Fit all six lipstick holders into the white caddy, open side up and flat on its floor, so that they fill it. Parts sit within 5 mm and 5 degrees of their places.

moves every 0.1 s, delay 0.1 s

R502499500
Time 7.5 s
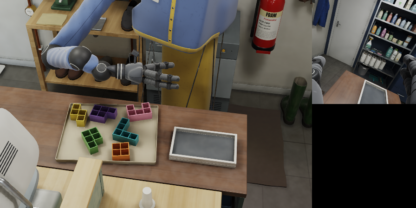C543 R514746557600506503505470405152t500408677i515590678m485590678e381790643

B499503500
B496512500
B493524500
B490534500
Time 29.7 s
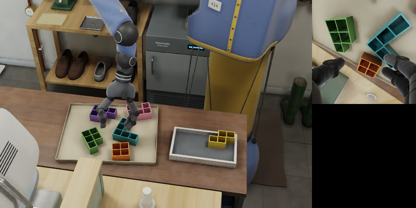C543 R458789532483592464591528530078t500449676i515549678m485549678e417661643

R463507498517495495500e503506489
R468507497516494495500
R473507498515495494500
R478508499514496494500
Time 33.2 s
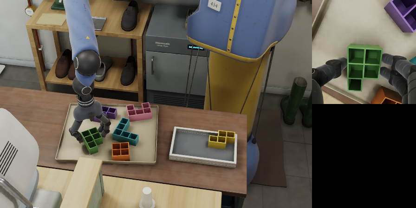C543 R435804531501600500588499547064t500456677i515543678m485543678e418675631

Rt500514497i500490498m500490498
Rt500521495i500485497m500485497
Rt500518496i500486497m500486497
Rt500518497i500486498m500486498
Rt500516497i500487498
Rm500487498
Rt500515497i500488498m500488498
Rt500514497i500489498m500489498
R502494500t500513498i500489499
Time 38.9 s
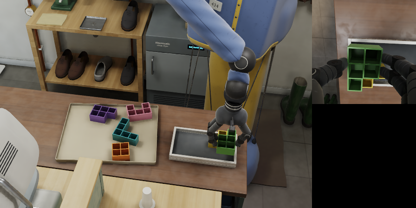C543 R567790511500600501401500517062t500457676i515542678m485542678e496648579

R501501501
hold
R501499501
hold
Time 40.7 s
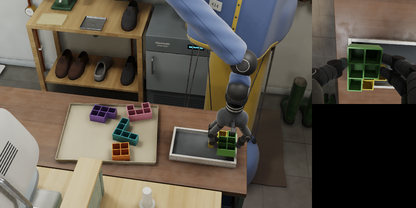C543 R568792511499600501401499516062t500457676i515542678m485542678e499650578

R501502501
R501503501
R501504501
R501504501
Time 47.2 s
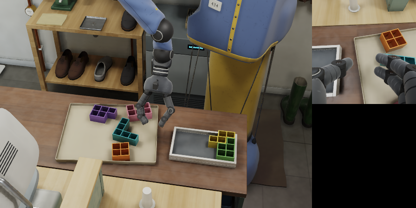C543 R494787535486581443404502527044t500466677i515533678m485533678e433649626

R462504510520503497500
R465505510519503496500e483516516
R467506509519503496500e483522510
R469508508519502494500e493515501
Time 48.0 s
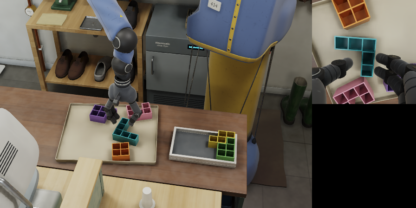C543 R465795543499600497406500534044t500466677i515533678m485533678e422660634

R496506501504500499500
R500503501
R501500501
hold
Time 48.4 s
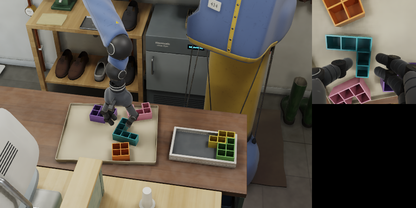C543 R464797544500600500406500534044t500466677i515533678m485533678e422661633

hold
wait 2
R502502499
R503506498
R503509498
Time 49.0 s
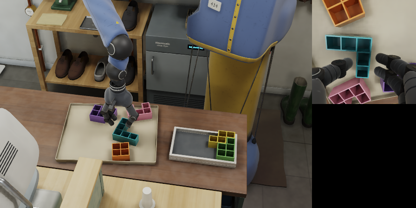C543 R464798543500600500406500534044t500466677i515533678m485533678e423661632

R502509499
R501508500
R501506501
R501504501
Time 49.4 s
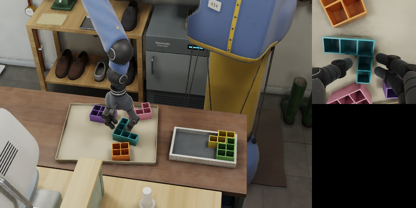C543 R464802543500600501406500534044t500466677i515533678m485533678e423664630

R501502500
R501500500
hold
hold
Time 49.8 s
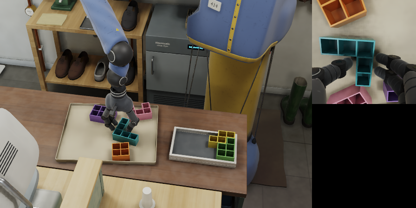C543 R464804543500600500406500534044t500466677i515533678m485533678e422665630

Rt500505500i500492500m500492500
Ri500490500m500490500
Rt500505500i500495500m500495500
Rt500505500i500495500m500495500
Rt500505500
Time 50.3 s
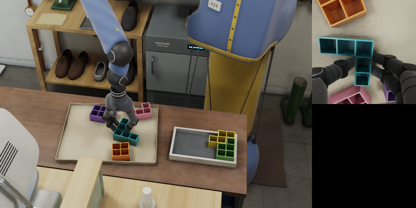C543 R464804543500600500406500534032t500471677i515526678m485525678e422665630

Rt500504498i500497499m500497499
Rt500512496i500491497m500491497
Rt500518493i500486495m500486495
Rt500517494i500487496m500487496
Rt500517494i500487496m500487496
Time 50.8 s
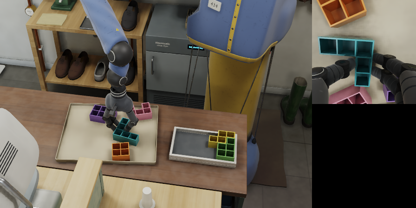C543 R464804543500600500406500534028t500474676i515524678m485524678e422665630

hold
hold
Rt500516494
hold
hold
R502498500t500516495
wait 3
R501492500
R501484500
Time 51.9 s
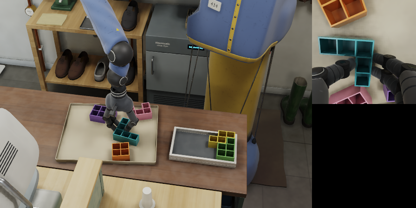C543 R464804543500600500406500534027t500474676i515524678m485524678e422665630

R502477500
R505474500499500500500t500515495i500488497m500488497
R512475498494500502500e500486510
R520477496488499505500
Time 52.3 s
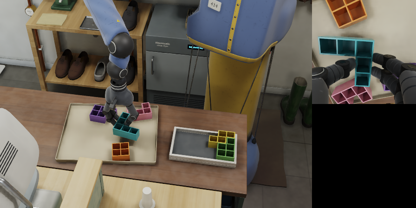C543 R465794542499600498406500534027t500474676i515524678m485524678e423661633

R526481495485498506500
R528484495484498506500t500514495i500489496m500489496
R529488494483498506500t500513495
R530489493482498505500t500513496
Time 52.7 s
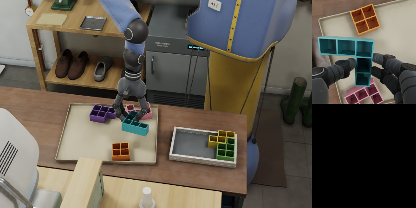C543 R475787540491597476405499531027t500474676i515524678m485524678e423655637

R531491493482498505500i500490497m500490497e500501498
R531492493482498504500e502502494
R532494493482497503500e503507491
R533495492482497503500e502511488
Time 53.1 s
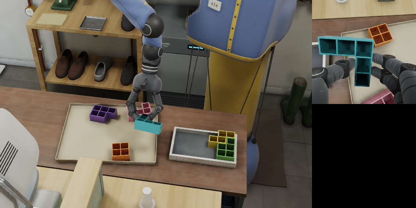C543 R490783535485584448404501528028t500473676i515523678m485523678e425654633

R539496490485497501500e507512480
R546497488490496499500e512510474
R550498485496496497500e518506470
R549498484502496496500e520501472
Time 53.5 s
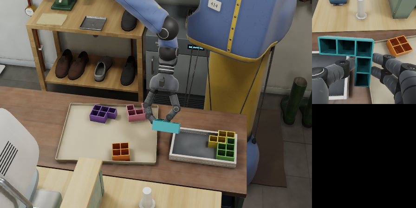C543 R506782530488575435403505523028t500473676i515524678m485523678e430657625

R543500486510496496500e521497475
R536501488515496496500e521495479
R530501489518497496500
R526502490519498497500
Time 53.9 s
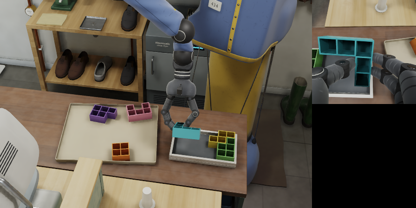C543 R523783525496585448402507519028t500473676i515523678m485523678e441654612

R523503491518498498500
R521505492518498499500
R518506493518498500500
R516506493518498500500
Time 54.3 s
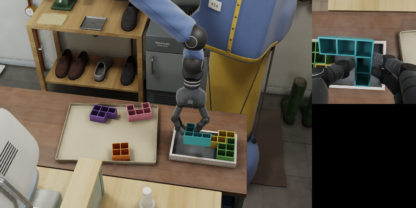C543 R534786521499597477402503518028t500473676i515524678m485523678e455654599

R514507494518498500500
R511508495517498500500
R507508497510499500500
R504506499504500500500
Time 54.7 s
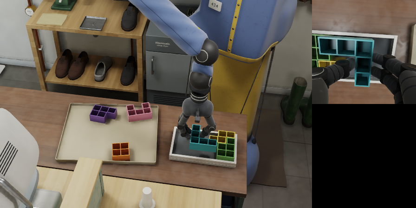C543 R538790520500600498401500516028t500473676i515524678m485523678e464657591

R501503501
hold
R502500500
hold
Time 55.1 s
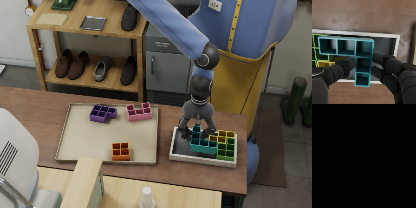C543 R538791520500600500401500516028t500473676i515524678m485523678e466658589

hold
hold
hold
R500500501
R500502501
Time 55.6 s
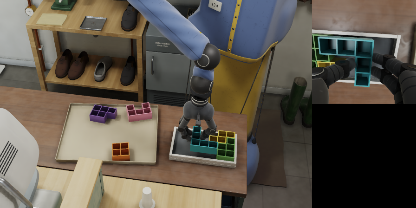C543 R538791519500600500401500516028t500473676i515524678m485523678e466659589

R501503501
R501502500500500501500
R501502500
R502502500
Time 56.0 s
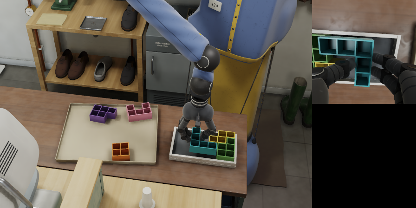C543 R538793520499600500401499516028t500473676i515524678m485523678e466659588

R502504501
R501504501
R501505500
R502505500
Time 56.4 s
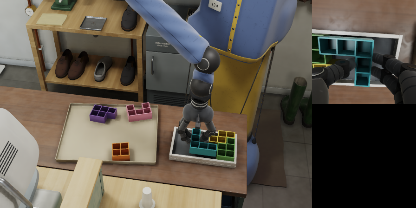C543 R538795520499600500401499516028t500473676i515524678m485523678e467661587

R503504501
R502504501
R501504500e501503498
R501504500e501503498
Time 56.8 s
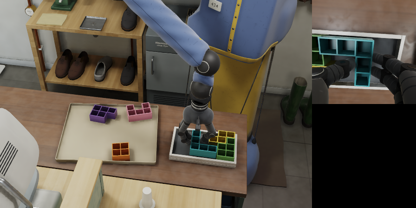C543 R538798520499600500401499516028t500473676i515524678m485523678e467662587

R502504500e500504498
R501505500
R501505499
R501504499
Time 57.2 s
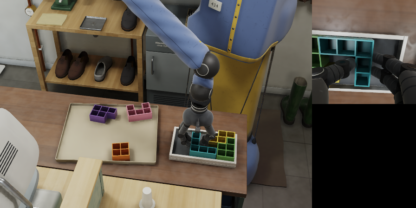C543 R538800519499600500401499516028t500473676i515524678m485523678e467663586

R501503500
R501502501
R502502501
hold
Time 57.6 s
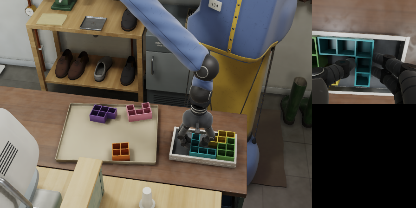C543 R538802519499600500401499516028t500473676i515524678m485523678e467664585

hold
R501499500
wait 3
Rt500510497i500491497m500492498
Rt500504499i500497499m500497499
Rt500499500i500501500m500501500
Rt500498500i500502500m500502500
Rt500497500i500503500m500503500
Rt500497500i500503500m500503500
hold
Rt500499500i500503500m500503500
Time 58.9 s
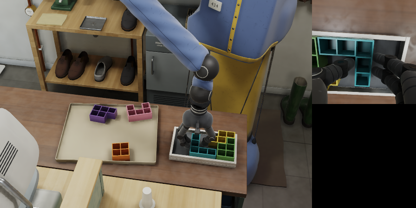C543 R538802519499600500401499516036t500469677i515528678m485528678e467665585

hold
R502497501
R502495500
R501492500
R501489500
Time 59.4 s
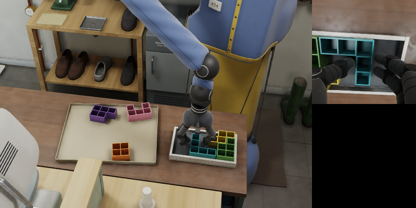C543 R538801519499600500401499516038t500469677i515530678m485530678e467664586

R501487501
R502487501
R502491500
hold
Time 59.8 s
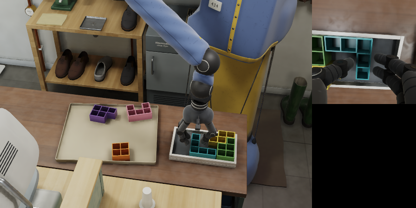C543 R538796519499600500401499516038t500469677i515530678m485530678e467661587

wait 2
R501499501
hold
R501499501
hold
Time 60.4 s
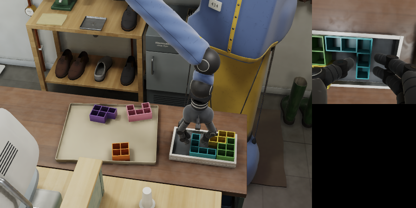C543 R538796519499600500401499516038t500469677i515530678m485530678e467661587

hold
R499494503494498500500t500492500i500508500m500508500
R497489506488497500500t500484500i500516500m500516500
R492485510484497500500t500484500i500516500m500516500
R487486514482496501500
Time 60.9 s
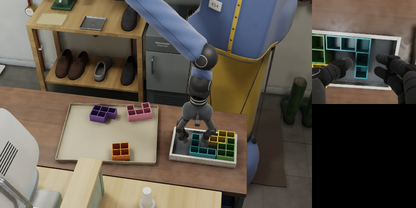C543 R537794520499600492401500513051t500462677i515536678m485536678e463659591

R482488518481496502500
R478490521481496503500
R474491523482496504500e467494534
R473493525482497505500e469497532
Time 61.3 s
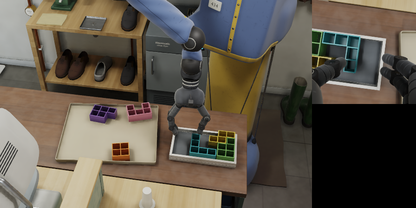C543 R527788528497592461400500506071t500452677i515546678m485546678e445653608

R471495527483497506500e470503531
R468497528485497508500e470507530
R463499531491497509500e472505531
R461501532498497509500e474501534
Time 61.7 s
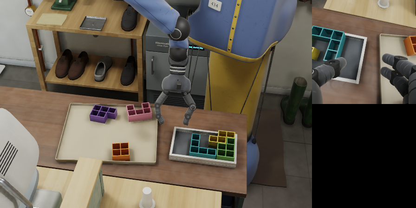C543 R515786537492581442400493503072t500452677i515546678m485546678e436654618

R462502530507497507500e477497536
R465503528513497505500e481494534
R470503522517497502500
R475504518519497500500
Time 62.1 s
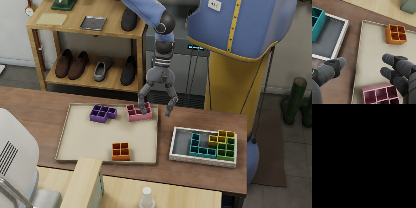C543 R497787550487583446402482497072t500452677i515546678m485546678e427652632

R477506517520497499500
R478506515520497498500e487510515
R479508513520496496500e484521512
R481509512519496495500e490518505
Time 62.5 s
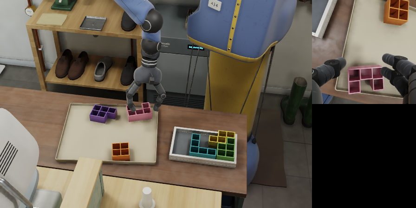C543 R486790559490595471402486487072t500452677i515546678m485546678e422653641

R485511510518496495500
R490511506516496495500
R495509503510497497500
R498507502504499499500
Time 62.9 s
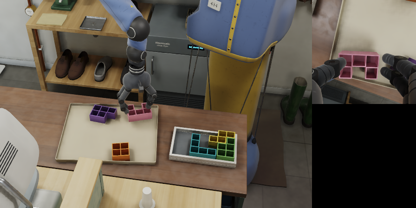C543 R479796564500600497402499478072t500452677i515546678m485546678e419659641

R500504502
R501500501501500500500
hold
hold
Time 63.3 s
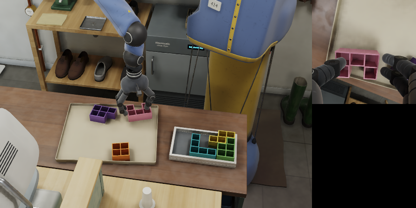C543 R478798564500600500403500478072t500452677i515546678m485546678e419660640

hold
hold
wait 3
R502500499500501500500
R502502499
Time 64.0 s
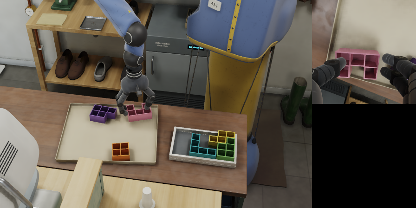C543 R478798564500600500403500478072t500452677i515546678m485546678e419660640

R501504500
R501505501
R501505501
R501504501
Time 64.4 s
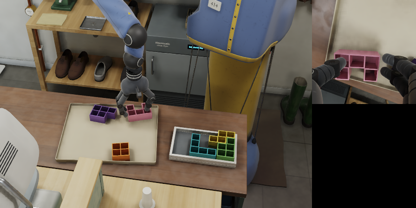C543 R478800564500600500402500478072t500452677i515546678m485546678e419661639

R502504500
R502504500
R501504500
R501503501
